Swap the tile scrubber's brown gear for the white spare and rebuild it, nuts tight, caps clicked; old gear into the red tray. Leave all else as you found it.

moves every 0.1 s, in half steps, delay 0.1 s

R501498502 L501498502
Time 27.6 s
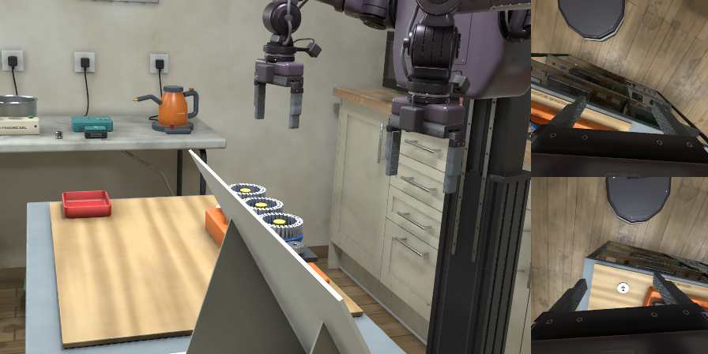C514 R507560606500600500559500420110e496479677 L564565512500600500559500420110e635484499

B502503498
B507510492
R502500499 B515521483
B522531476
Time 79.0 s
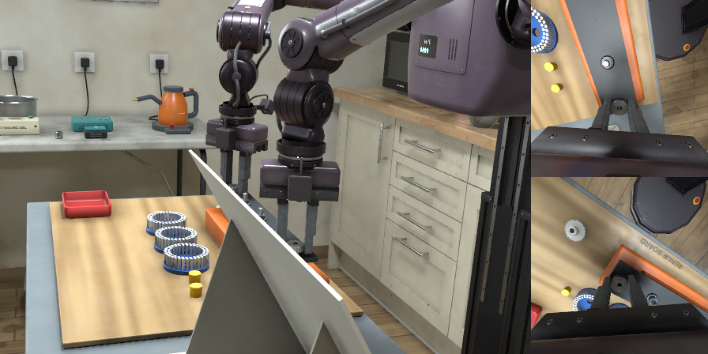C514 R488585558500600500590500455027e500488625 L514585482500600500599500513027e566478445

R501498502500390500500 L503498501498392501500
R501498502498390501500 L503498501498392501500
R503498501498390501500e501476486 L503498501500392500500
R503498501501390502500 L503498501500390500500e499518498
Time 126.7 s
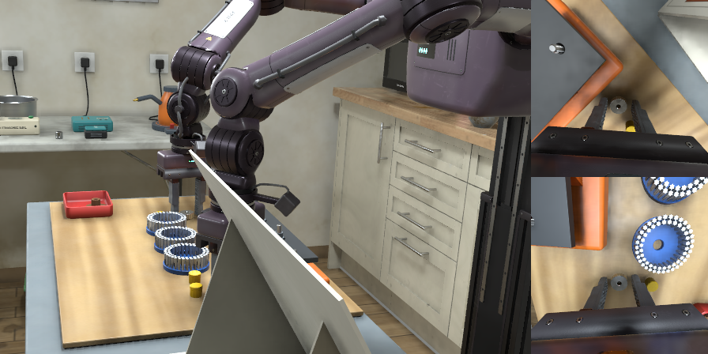C514 R465603570501600500411501454040e499490622 L490603481500600500448500415040e550493458

R503500501
hold
hold
hold
hold
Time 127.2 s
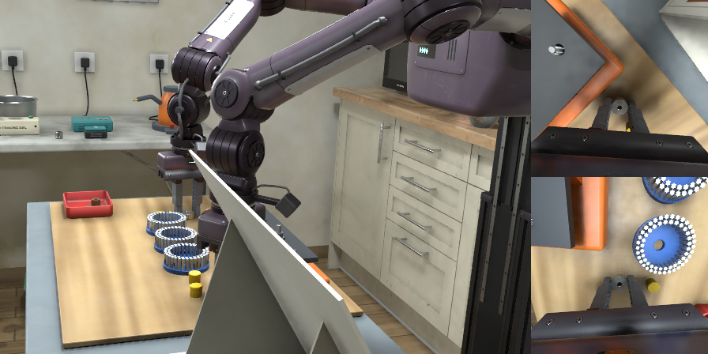C514 R465603571500600500411500454027e499490622 L491603481500600500448500415027e550493458

R502488499 L503488501
R502472499499498503500 L504472500500498500500e500482500
R508448498498488501500 L506452499500486500500e507472492
R516432496500476500500 L512438501500474500500e513472486
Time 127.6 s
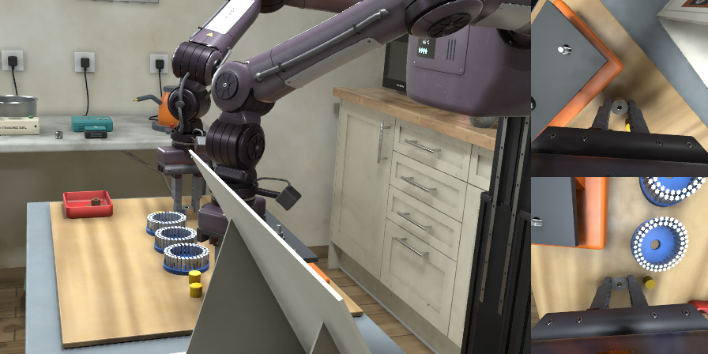C514 R465597570500600499413499450027e500487624 L491598480500600500452500412027e552490457

R526430488502470499500 L522434502500470500500e519472481
R538438482502468499500 L532440501500470500500e525476475
R549450473500468500500 L546450500500470500500e529480473
R556460470500470500500 L556458502500470500500
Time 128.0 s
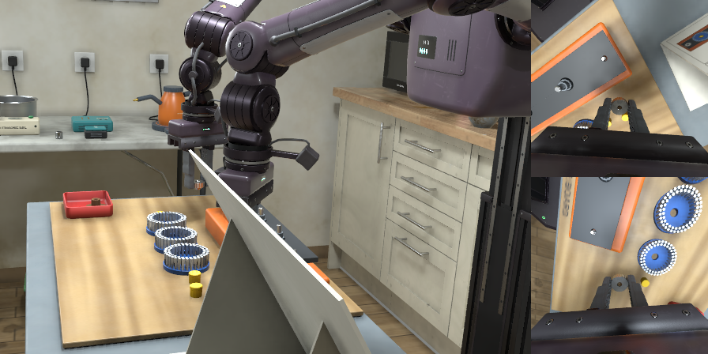C514 R473584566500600500428500431027e502478626 L497585481499600500473500404027e558483450

R562472467500470500500 L563470502502468499500
R563482466500468500500 L564480501502468499500
R555492470502468499500 L558490503500470500500
R542496477502472499500 L547494502499472498500
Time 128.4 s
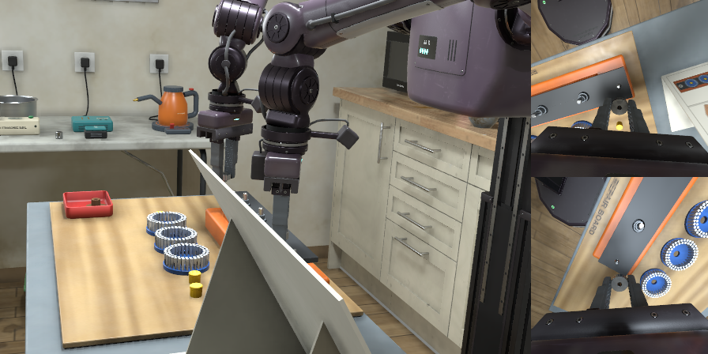C514 R485580559500600500447500415027e502474623 L511580481499600500497500400027e568483443

R523498488500484500500 L524498503499482498500
R508498498 L508498502
hold
R501498502499500498500
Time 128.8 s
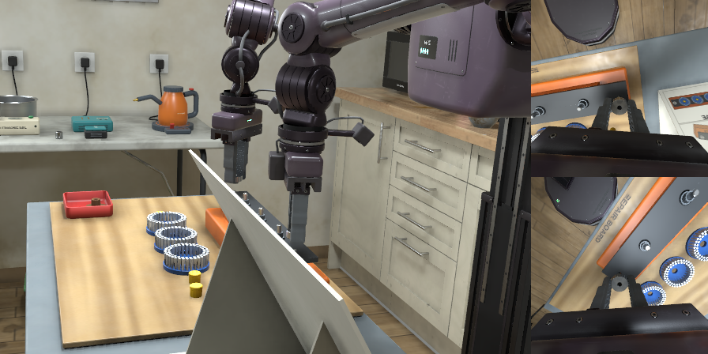C514 R488580558500600500453500412027e502474621 L514580481500600500506500400027e569483442

R503498501
hold
R503500501 L503500501
R501510502 L504510503
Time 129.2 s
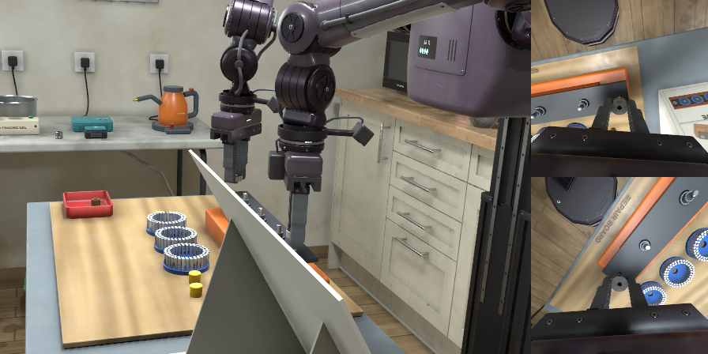C514 R488580557500600500453500412027e502474621 L514580481500600500505500400027e569483442

R501520502 L504520503
R503522501 L501522502501500502500e493506504
R503518501499500503500 L500518500
R503510501 L503510501
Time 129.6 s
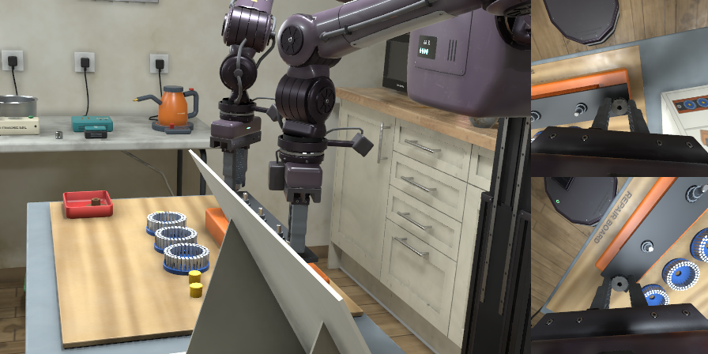C514 R488584557500600500453500412027e501476620 L514584482500600500505500400027e569484442

L502504499500500500500
hold
hold
R501504502500546500500 L502504499500546500500
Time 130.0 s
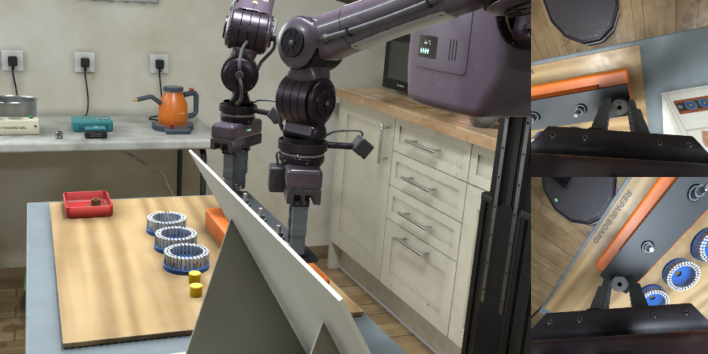C514 R488584558499600500453500412027e501476620 L514584482500600500505500400027e568485442

R501504502500592500500 L502504499500594500500
R501504502498608501500 L502504499500608500500e489480513
R503504501498610501500 L502504499500610500500
R503502501498612501500 L503504501498610501500
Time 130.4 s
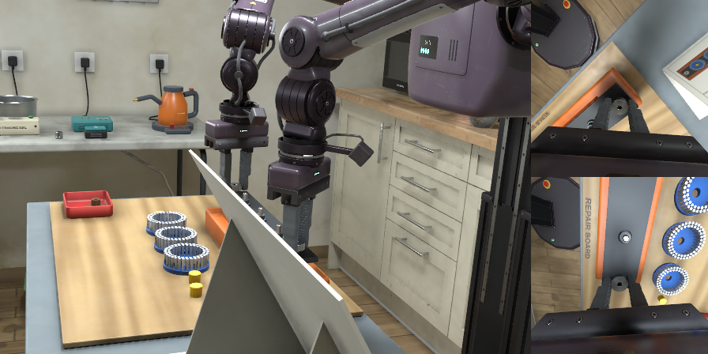C514 R488584557500600500405500468027e501482622 L514584482500600501435500424027e568480443

R503502501498612501500 L503504501498610501500e491480512
R503502501498610501500 L503504501500610500500e491490509
R503502501498610501500 L503504501498610501500
R503502501498610501500e497520504 L503504501498610501500e494500506
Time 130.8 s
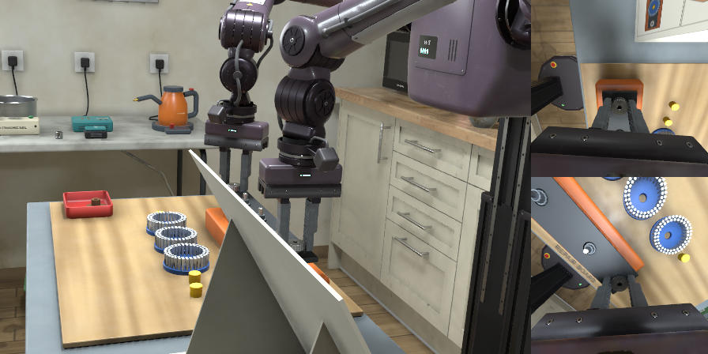C514 R488584557500600500413500549027e500487625 L514584482500600500400500497027e567477445

R503502501500610500500e499506498 L503504501500610500500e496508500
R503502501500610500500e499498498 L503502501500610500500
R503502501500610500500 L503502501500612500500e497510499
R503502501500610500500e499500498 L503502501500612500500
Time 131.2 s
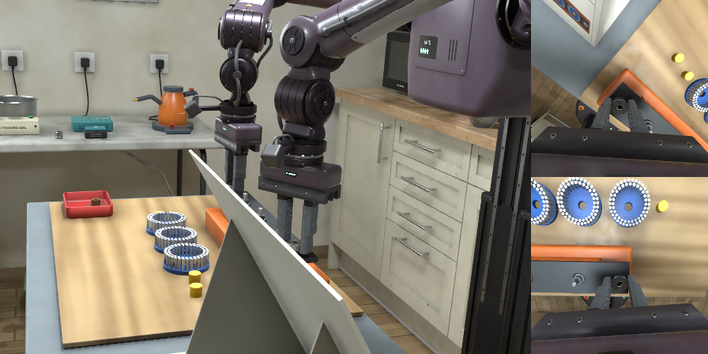C514 R488584558500600500478500598027e500488625 L514584482500600500431500573027e567478445

R503502501498612501500 L503502501500610500500e495504503
R503502501498610501500e499508503 L503502501500610500500
R503502501498610501500e498500496 L503502501500610500500e496502502
R503502501498610501500 L504502500498610501500
